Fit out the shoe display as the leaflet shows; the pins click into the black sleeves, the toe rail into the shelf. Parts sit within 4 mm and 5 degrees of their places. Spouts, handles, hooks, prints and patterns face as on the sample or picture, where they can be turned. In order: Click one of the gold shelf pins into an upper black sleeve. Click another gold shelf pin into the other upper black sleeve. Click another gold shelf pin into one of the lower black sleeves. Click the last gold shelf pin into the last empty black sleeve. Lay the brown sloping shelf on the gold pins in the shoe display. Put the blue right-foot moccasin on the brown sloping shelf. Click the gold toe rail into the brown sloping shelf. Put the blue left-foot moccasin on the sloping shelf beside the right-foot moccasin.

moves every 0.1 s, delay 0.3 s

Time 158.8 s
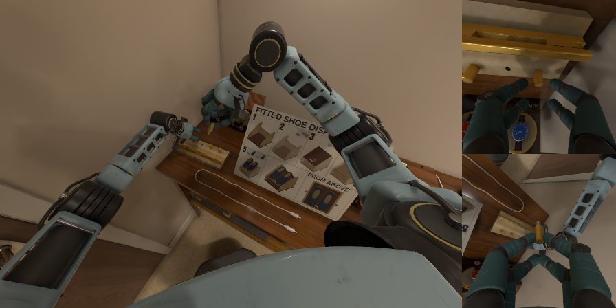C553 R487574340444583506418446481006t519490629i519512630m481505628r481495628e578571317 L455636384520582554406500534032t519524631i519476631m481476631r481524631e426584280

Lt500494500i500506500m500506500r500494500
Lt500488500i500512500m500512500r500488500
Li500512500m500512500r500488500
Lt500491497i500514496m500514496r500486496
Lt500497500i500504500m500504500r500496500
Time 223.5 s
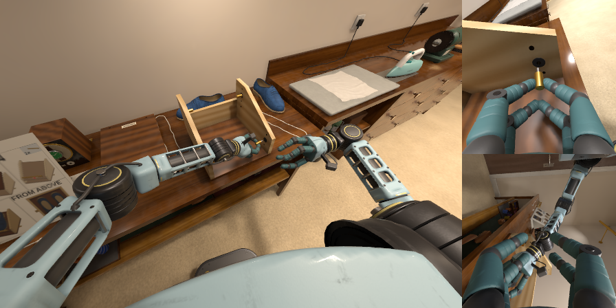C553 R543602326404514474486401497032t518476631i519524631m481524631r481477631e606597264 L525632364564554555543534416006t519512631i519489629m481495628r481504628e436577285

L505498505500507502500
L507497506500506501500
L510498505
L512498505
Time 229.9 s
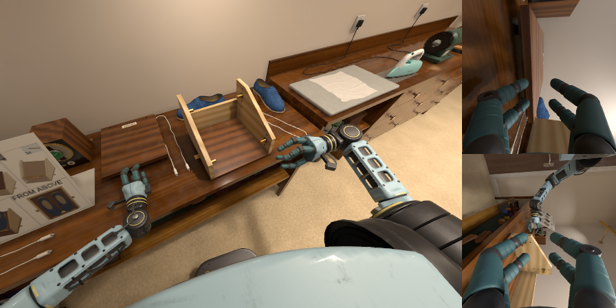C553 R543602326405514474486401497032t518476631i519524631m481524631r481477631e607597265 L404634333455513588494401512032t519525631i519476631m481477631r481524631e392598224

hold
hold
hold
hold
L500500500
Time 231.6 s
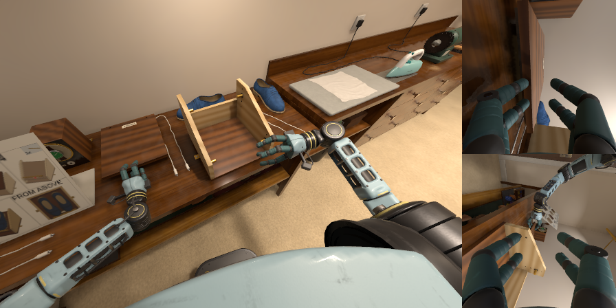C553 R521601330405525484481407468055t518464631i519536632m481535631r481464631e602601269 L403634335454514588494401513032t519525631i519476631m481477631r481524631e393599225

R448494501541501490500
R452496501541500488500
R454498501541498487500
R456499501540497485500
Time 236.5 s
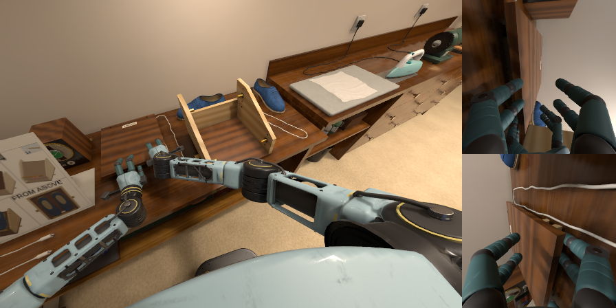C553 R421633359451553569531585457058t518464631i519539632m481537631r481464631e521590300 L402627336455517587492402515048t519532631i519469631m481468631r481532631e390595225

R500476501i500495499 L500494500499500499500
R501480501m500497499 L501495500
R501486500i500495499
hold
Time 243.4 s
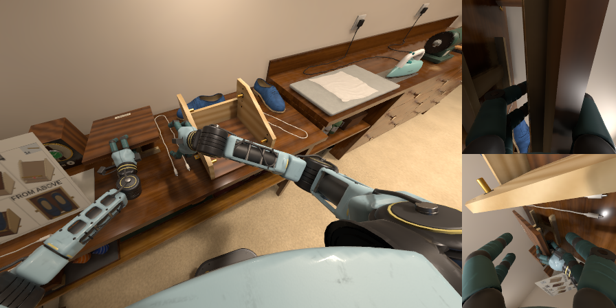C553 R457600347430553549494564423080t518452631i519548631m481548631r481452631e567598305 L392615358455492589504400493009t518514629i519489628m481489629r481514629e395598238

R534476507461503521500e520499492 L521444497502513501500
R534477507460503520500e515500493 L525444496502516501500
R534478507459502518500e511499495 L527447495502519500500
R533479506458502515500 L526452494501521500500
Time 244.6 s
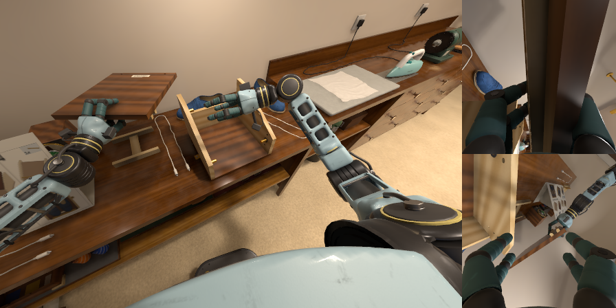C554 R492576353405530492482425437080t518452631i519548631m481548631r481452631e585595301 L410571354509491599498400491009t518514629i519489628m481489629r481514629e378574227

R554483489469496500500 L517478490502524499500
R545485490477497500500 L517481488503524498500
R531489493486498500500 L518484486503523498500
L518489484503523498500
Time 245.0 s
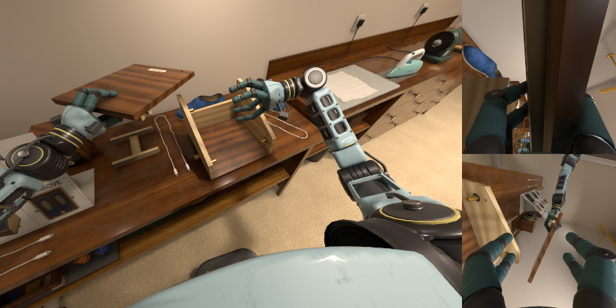C553 R511570350404519478486403480080t518452631i519548631m481548631r481452631e592592298 L417564351537492592495400493009t518514629i519489628m481489629r481514629e378574226

R506498498497499500500 L519494482503523498500
L519499481503524497500r499457462
L521504481503524496500
L523508480503524497500
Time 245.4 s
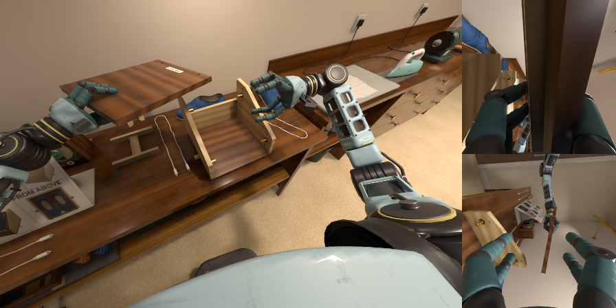C553 R520566349405514473486401496080t518452631i519548631m481548631r481452631e594591297 L423559346561491578493400494009t518514629i519489628m481489629r481514629e380579228

L526512480503524497500
L530515479503523497500
L534515479503521496500
L537513478503519496500
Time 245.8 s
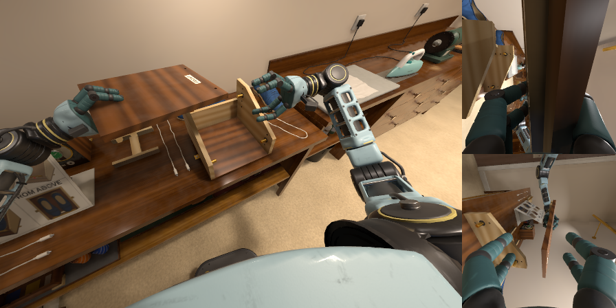C553 R521566349405514472486401496080t518452631i519548631m481548631r481452631e594591297 L431561339581490558491401495009t518514629i519489628m481489629r481514629e383583233

L536508480502516496500t501470481i499536474m499541467r499457462
L531501483502512497500
L521497488502508497500
L511496493
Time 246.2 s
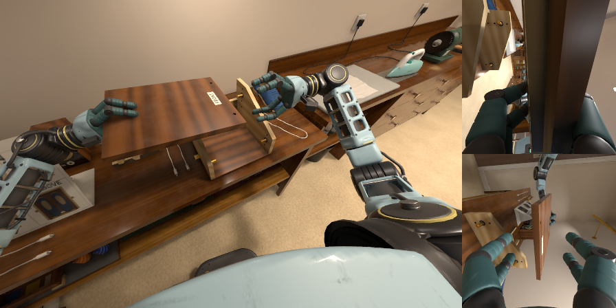C553 R521566349405514472486401496080t518452631i519548631m481548631r481452631e594591297 L443567332592487536488401496009t518514629i519489628m481489629r481514629e386588237

R500499498
hold
hold
L501498498501500497500
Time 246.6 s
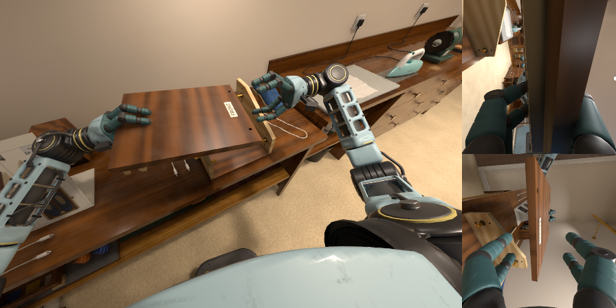C553 R520566349405514472486401496080t518452631i519548631m481548631r481452631e594591297 L449567328595486527487401496009t520514629i519489628m481489629r481514629e387588238

L501498498501500496500
R500499497
hold
hold
R500500497
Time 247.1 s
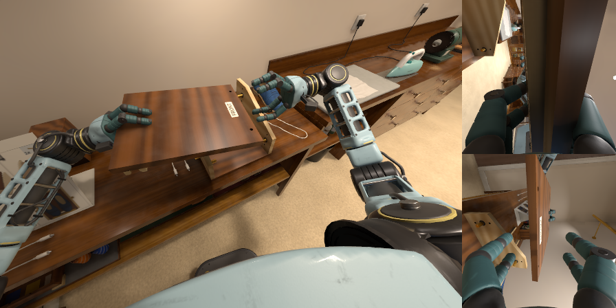C553 R521566349405514472486401496080t518452631i519548631m481548631r481452631e594591297 L450567328595485527486401495009t520514629i519489628m481489629r481514629e388589238

hold
L501497499501500497500
R499498498
R492496496499499502500
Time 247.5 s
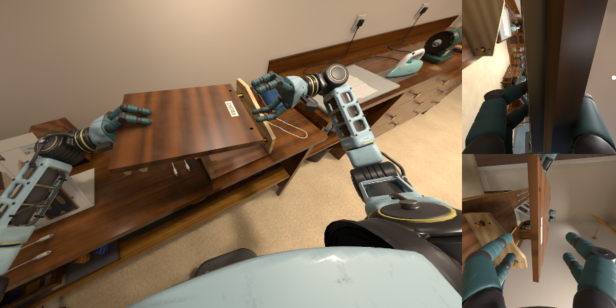C553 R520566348405514472486401496080t518452631i519548631m481548631r481452631e594591297 L450567328595485527486401495009t520514629i519489628m481489629r481514629e388589238

R483494494499499504500e493503504
R472493491498499505500 L500498498t499470482i500536475m500540468r500456461
R466493489
R464493487499500502500
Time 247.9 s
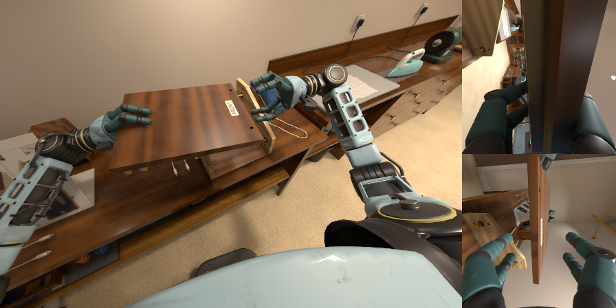C553 R518565348405512472488401497080t518452631i519548631m481548631r481452631e593591297 L450566329595485527485401495009t520514629i519489628m481489629r481514629e388589238

R466494487
R470495489
R476496490
R485497494
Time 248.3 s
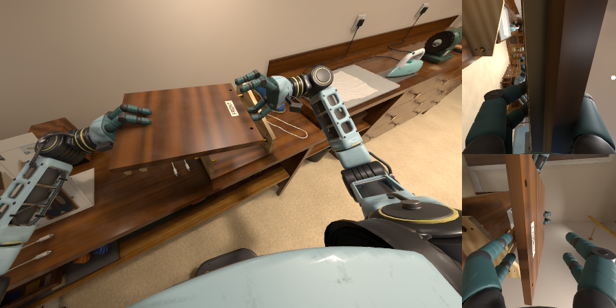C553 R506563344405509471491400499080t518452631i519548631m481548631r481452631e589593299 L450566328595485527485401495009t519514629i519488628m481489629r481514629e388589238

hold
hold
R501499498
hold
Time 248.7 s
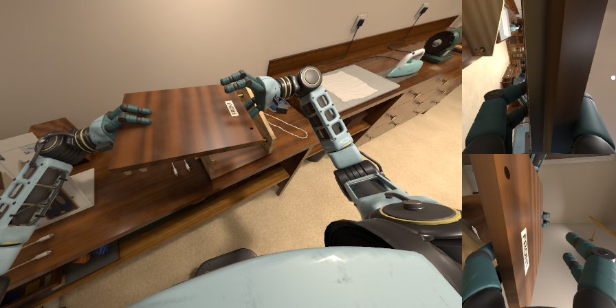C553 R499562342405508471492400499080t518452631i519548631m481548631r481452631e586594300 L450566328595485527485401495009t519514629i519488628m481489629r481514629e388589238

Ri500492500m500492500
Ri500480500m500480500
Ri500482501m500482501
Ri500479498m500479498
Ri500481497m500481497
Ri500482497m500482497
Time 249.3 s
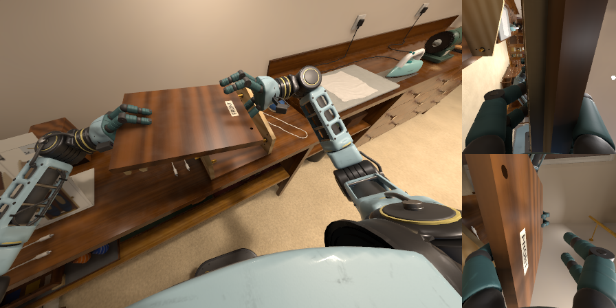C553 R499562342405508471492400499069t518452631i519538631m481537631r481452631e586594300 L450566328595485527485401495009t519514629i519488628m481489629r481514629e388589238

Ri500484497m500484497 Lt500470481i500536476r500457460
Ri500485497m500485497
Ri500486496m500485496
Ri500488496m500489496
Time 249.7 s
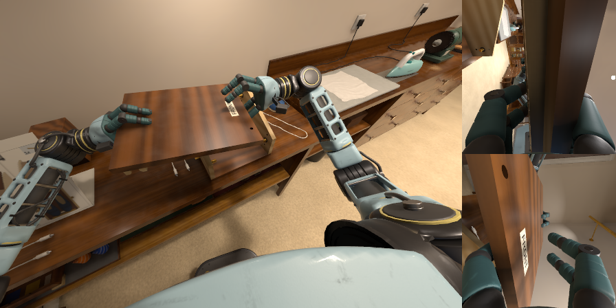C553 R499562342405508471492400499048t518452631i519516629m481516629r481452631e586594300 L450566328595485527485401495009t519514629i519488628m481489629r481514629e388589238

hold
hold
Rt500504500i500507507m500507507r500504500
Ri500508507m500508507
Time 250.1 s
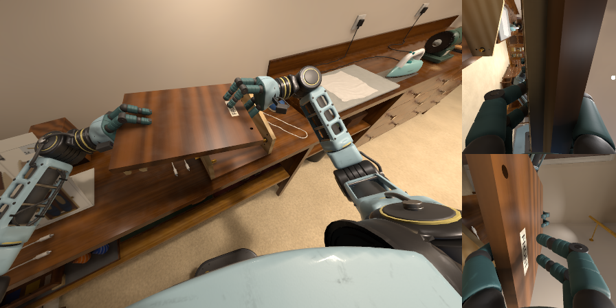C553 R499562342405508471492400499033t518452631i519501625m481501625r481452631e586594300 L450566328595485527485401495009t519514629i519488628m481489629r481514629e388589238

Rt500504500i500506506m500506506
Rt500504500i500500502m500500502r500504500
Rt500504500r500504500
Rt500504500r500504500
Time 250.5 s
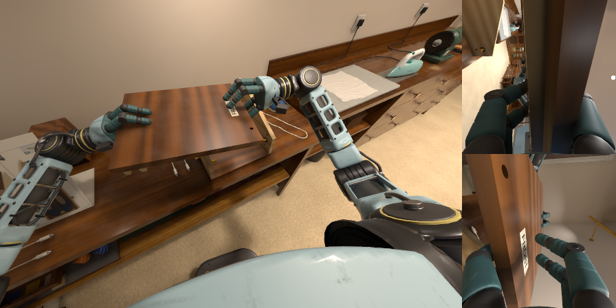C553 R499562342405508471492400499033t518456631i519506631m481506631r481456631e586594300 L450566328595485527485401495009t519514629i519488628m481489629r481514629e388589238

Rt500499500r500504500
Rr500504500
Rr500504500 Lr500456459
Rt500515498i500481489m500481489r500521497
Rt500531493i500465473m500465473r500542487
Rt500540486i500459457m500459457r500555473
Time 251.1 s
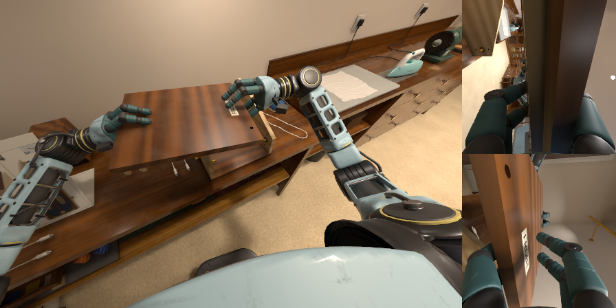C553 R499562342405508471492400499030t518457631i519504631m481504631r481460631e586594300 L450566328595484527485401495009t519514629i519488628m481489629r481514629e388589238

Rt500532488i500468465m500468465
Ri500469466m500469466r500549474
Ri500469467m500469467
hold
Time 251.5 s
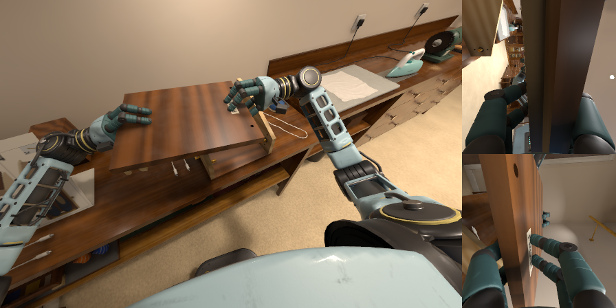C553 R499562342405509471491400499008t518468630i519493626m481493626r481468631e586594300 L450566329595483527484401495009t519514629i519488628m481489629r481514629e388590238

hold
R501499498500500503500 L500500498500500501500t500484492i500520490m500523487r500473483
R502499499499500505500 L500501498t500499500i500499500m500499500r500499500
R502500499498500508500 L500501498t500502500i500498500m500498500r500502500
R503499499497500510500 Lt500504500i500497500m500497500r500504500
R503499499496500513500 Lt500512501i500490501m500489501r500512501
R503500499495500515500i500468465m500468465 Lt500524501i500474501m500473500r500524501
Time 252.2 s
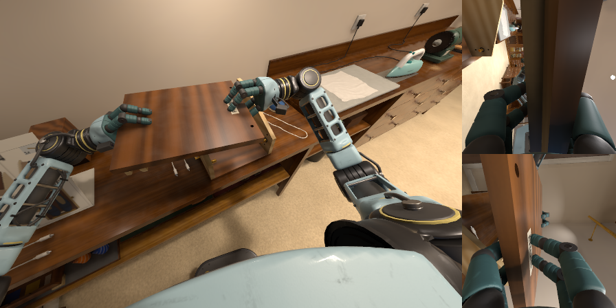C553 R499562342404506471494400499009t518468630i519493626m481493626r481468631e586596299 L450567328595484527485401495012t519514629i519486628m481486629r481515630e388589238

R503500499495500517500 Lt500522501i500470500m500470499r500522501
R502500499495500517500t500529490i500466462m500465462r500547476e487516488 Li500473499m500473498
R502500498496500516500i500464459m500464459r500545477 Li500482498m500482498
R502500498496500514500t500527491i500463457m500462456 Li500489499
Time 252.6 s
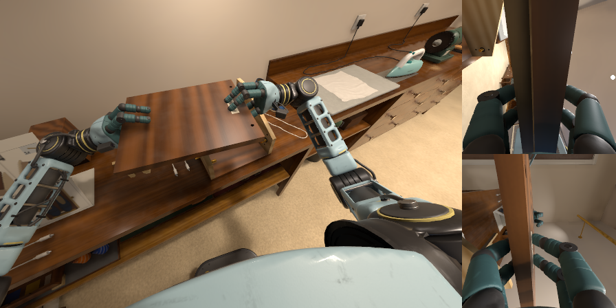C553 R500563343405491471508400504009t518470629i519495628m481496628r481470630e583601295 L450567328595484527485401495046t519531631i519469630m481469631r481530631e388590238

R502499498497500511500 Li500495500m500496500r500502500
R501498498497500509500t501526492i500462455m500461454r500543479 Lt500501501i500500501m500501501
Li500504501m500510502
Ri500461453m500460452 Li500507502m500512502
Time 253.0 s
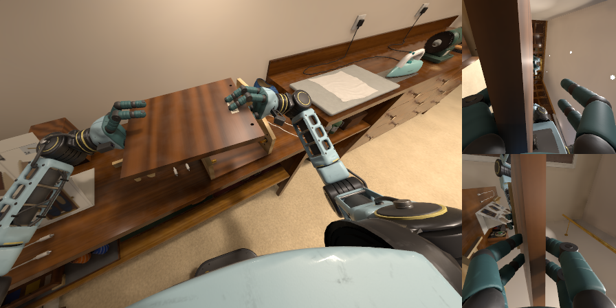C553 R501563343407475472524403508010t518471628i519497629m481498630r481472629e580605292 L449567328595484527485401495078t519540630i519446629m481447629r481540631e388590238

Li500510502
R500498498 Li500509501
Li500507500
Rt500525493i500461452m500460451
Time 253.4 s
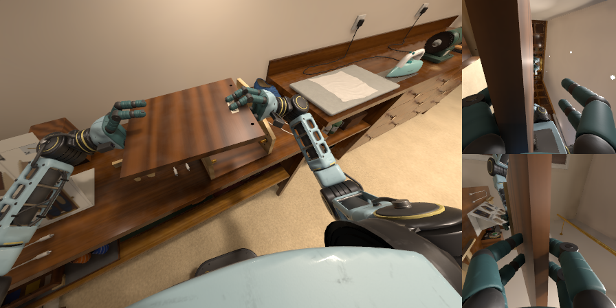C553 R501563343408471473527404509010t519471628i519498630m481498630r481472629e579606291 L450567328595484527485401495075t519542631i519450630m481455631r481541631e388590238

Li500503500m500501500
Ri500461451m500460450r500543480
L500499497
Li500502500
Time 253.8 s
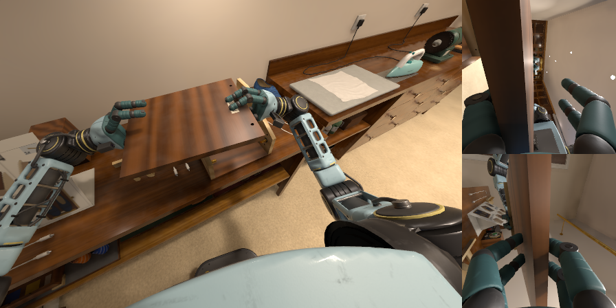C553 R501563343408471473527404509010t519471628i519498630m481498630r481472629e579606291 L449567328595484527485401495067t519542631i519458631m481458631r481541631e388590238

Ri500461450m500460449
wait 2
R501498499498500509500i500461448m500460448 L500501498
R502499499496500514500 L498502498
R503499499496500514500 L490503495
R504498499t500524494i500461450m500460449r500543481 L480502492i500499500
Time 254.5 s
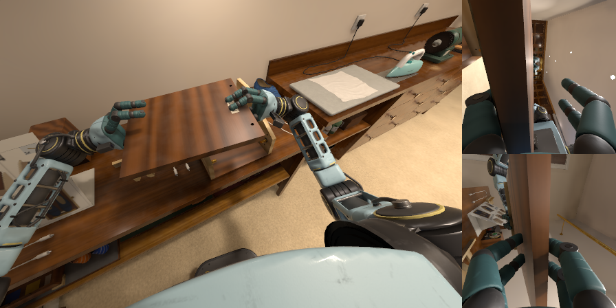C553 R501563343409470473528405509010t519471628i519498630m481498630r481472629e579606291 L449567328595484527485401495066t519542631i519459631m481458631r481541631e388590238

R508497500i500461449m500460447 L469502488
R513497502i500461447m500460446 L461503486500500501500
R517497503m500460447r500542481 L457505485498500501500
R518496503 L455506483496501503500
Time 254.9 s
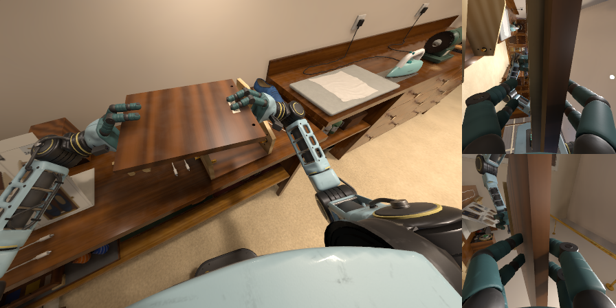C553 R503563343412461474537408512010t518471628i519498630m481498630r481472629e576608289 L443568326595484527485401495066t519541631i519459631m481458631r481541631e387589235

R516491503499501504500 L451513479490501506500
R513484502499503505500m500460446r500542482 L447520474484501510500
R510471501499506507500e502500499 L446525471477501514500
R508460501499509508500 L448527471471500518500
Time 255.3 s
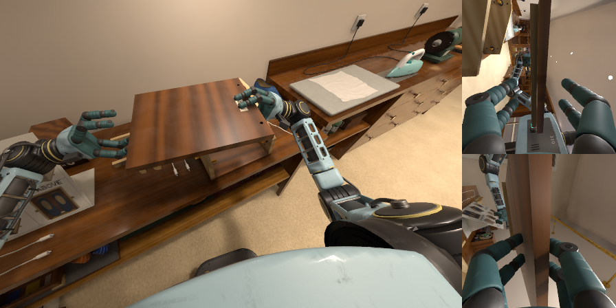C553 R509563345412461474537408512010t518471628i519498630m481498630r481472629e578607289 L428571321595489528488401500066t519541631i519459631m481458631r481541631e383585229

R507448501498512509500 L452525474468498520500
R507443501498515510500i500461445m500460444 L456523477466495521500
R506443501498518511500 L460520479465492522500
R504446501499520511500e501502496 L464519481465490523500
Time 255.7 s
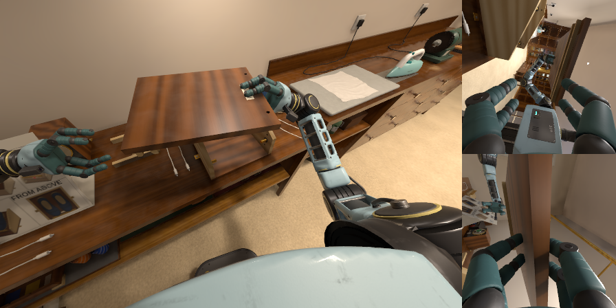C553 R512551347411458482541409508010t518471628i519498630m481498630r481471629e581606290 L409581312595515528506405530066t519541631i519459631m481458631r481541631e378574223

R503449501499521511500 L466517482466487523500
R503452501499521510500 L468517484468484524500
R503455502500521510500 L468516484469482524500
R502458503500521509500t500524495i500461444m500460443r500542483 L469516484471480525500
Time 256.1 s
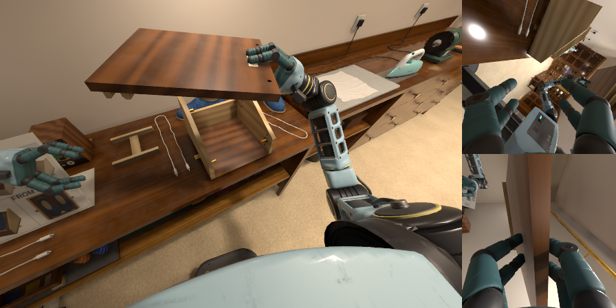C553 R513532348413451503548413499010t518471628i519497630m481498630r481471629e583605289 L396589306584549524522429567067t519541631i519459631m481458631r481541631e376565220

R501463503500519508500 L469516484473478525500
R501470503501517507500i500461443m500460442e516486506 L468518483475477525500
R501481503501513506500e512491503 L466519482477475525500
R500493503501511505500e506497499 L464521481479474525500
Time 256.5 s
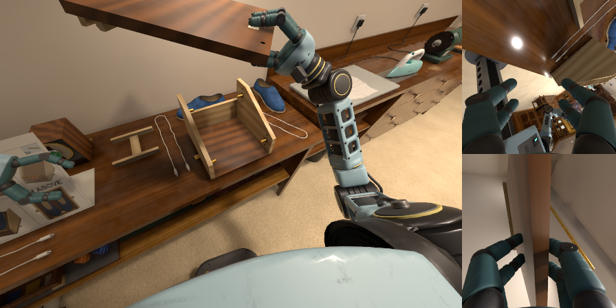C553 R513517351420446526552416486010t518471629i519497629m481498630r481471629e589601291 L382596300556581517516469594067t519541631i519459631m481458631r481541631e375560218

R498506502501511505500e501506492 L460524478482474526500
R498517502502513505500e501511486 L457528476485475525500
R498527500502516504500e505512480 L455530474488478523500
R498535498502519504500i500461442m500461441e510508478 L456530474491481519500
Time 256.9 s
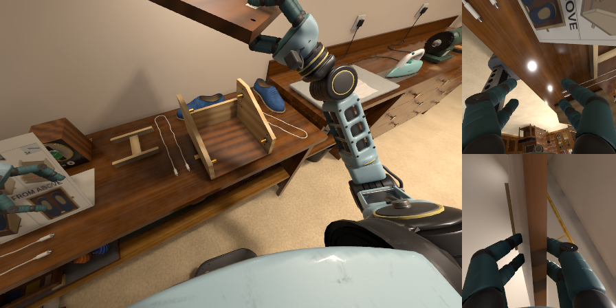C553 R513516352425445536552417480010t518470629i519497629m481497629r481471629e595596291 L370604295530595509495493600067t519541631i519459631m481458631r481541631e375558216

R499541496502521503500e509507477 L462525477494486514500
R498544496501522503500e502513478 L471519482497491510500
R498547496501521502500e488525475 L483511489499495506500
R498549495502520502500e479533472
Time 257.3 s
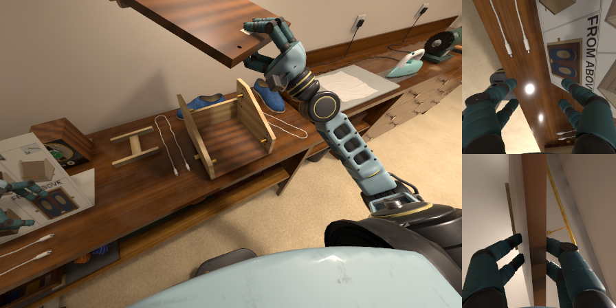C553 R512530353436444553546417467010t518470629i519496629m481497629r481471629e602594283 L353615285504600500470501595067t519541631i519459631m481458631r481541631e375556213

R499552494502518501500e477534469
R499554494503516501500e481527472
R499556493503514501500e487517478
R499557493503512501500e492510485
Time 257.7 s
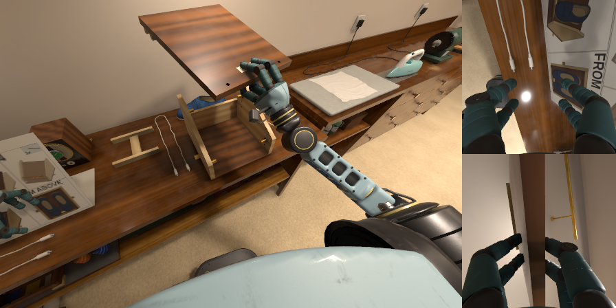C553 R512547353448445566537416459010t518470629i519496629m481497629r481470629e600602274 L349617284500600500467500594067t519541631i519459631m481458631r481541631e375555212

R500555493503509501500i500462441m500461440
R500551494503507501500
R500541495503505501500
R500530496503504501500
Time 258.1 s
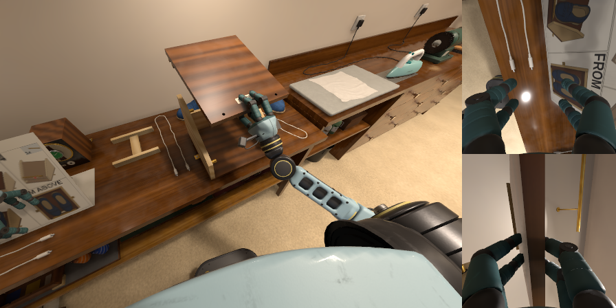C553 R512568351458446573529416454010t518470629i519496629m481497629r481470629e597606266 L349617284500600500467500594067t519541631i519459631m481458631r481541631e375555212

R500516497
hold
hold
R501497499
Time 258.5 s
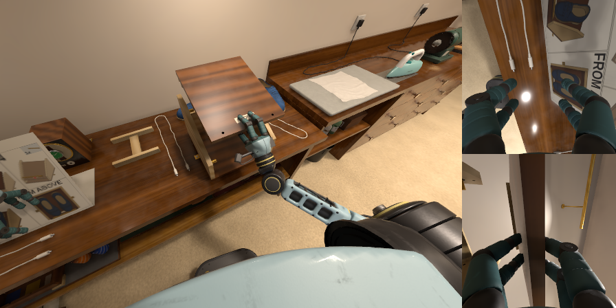C553 R512581350461447576525415453010t518469629i519496628m481497629r481470629e596607263 L349617284500600500467500594067t519541631i519459631m481458631r481541631e375555212

hold
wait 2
R501504499
R502511500503500502500
R502519500
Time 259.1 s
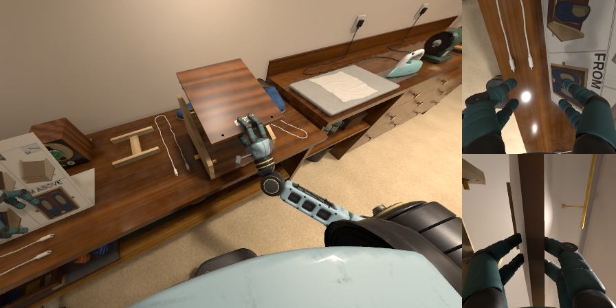C553 R512582350461447576525415453010t518469629i519496628m481497629r481470630e596607263 L349617284500600500467500594067t519541631i519459631m481458631r481541631e375555212

R502522501502500502500
R501523500
R501522500502500501500
R501520499
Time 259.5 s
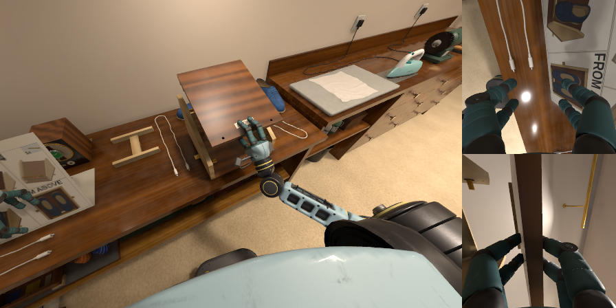C553 R513587350461447576525415454010t518469630i519495628m481496628r481470630e596607264 L349617284500600500467500594067t519541631i519459631m481458631r481541631e375555212

R501517499
R501515499
R501514499t500527493m500462441r500544482
R501513500
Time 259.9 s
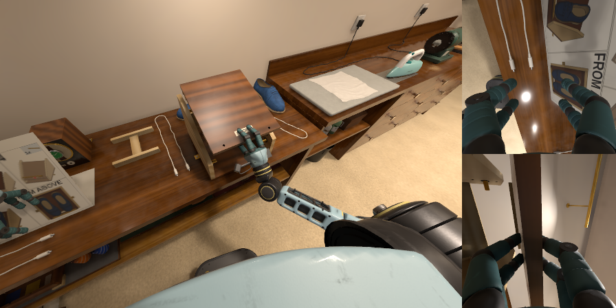C553 R513596350461449576525414455010t518469630i519495628m481496628r481470630e595608264 L349617284500600500467500594067t519541631i519459631m481458631r481541631e375555212

R501512500
R501507499
hold
hold
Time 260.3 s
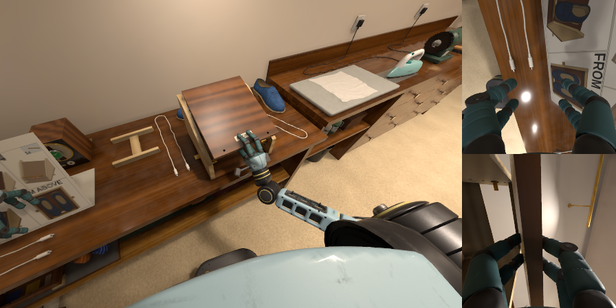C553 R513601350461449576525414455010t518469630i519495628m481496628r481470630e594609264 L349617284500600500467500594067t519541631i519459631m481458631r481541631e375555212

hold
hold
hold
R502496500
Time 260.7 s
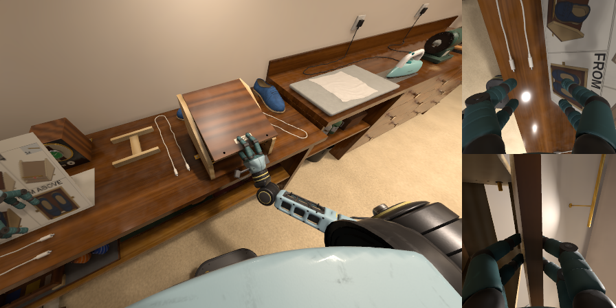C553 R513603350461449576525414455010t518469630i519495628m481496628r481470630e593609264 L349617284500600500467500594067t519541631i519459631m481458631r481541631e375555212

R502495501
hold
hold
R501497499
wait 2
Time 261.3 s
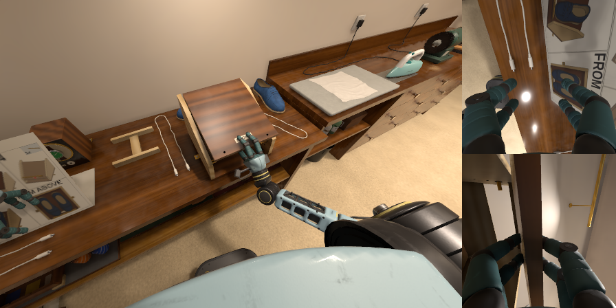C553 R513603350461449576525414455010t518469630i519495628m481496628r481470630e593609264 L349617284500600500467500594067t519541631i519459631m481458631r481541631e375555212

R501499498502500502500e499500505
R500502498500500502500
R500505498
R500508498
R501509499503500501500
R501510499
